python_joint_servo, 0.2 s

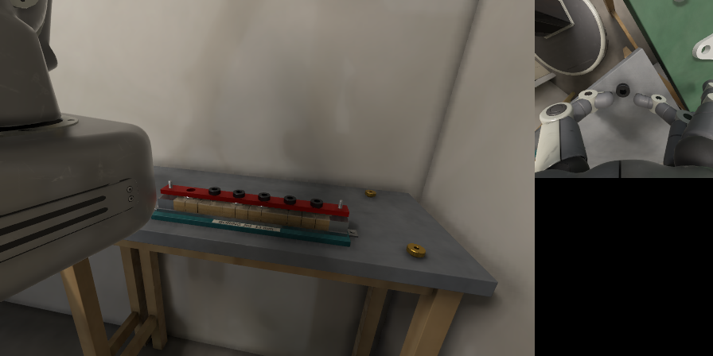R joints -33 33 33 131 -51 30 27, 245 359 35, 2 2 -100, 39 92 3, 30, tips 0 -28 158, 30 124 157, 0 26 160, -30 125 157. Torso joints 816. Base. Camera 15 -262 268, 85 41 -33, 45 -89 5
arm.servo_j([-0.579, 0.570, 0.572, 2.281, -0.888, 0.518, 0.473])
arm.gripper.move(0.030)
arm.move_thumb(0.000, -0.028, 0.158)
arm.move_index(0.030, 0.124, 0.157)
arm.move_middle(0.000, 0.026, 0.160)
arm.move_ring(-0.030, 0.125, 0.157)
torso.move(0.816)
base.move(0.000, 0.000, 0.000)

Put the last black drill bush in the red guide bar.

arm.servo_j([-0.585, 0.576, 0.563, 2.281, -0.899, 0.503, 0.487])
arm.move_thumb(0.000, -0.027, 0.158)
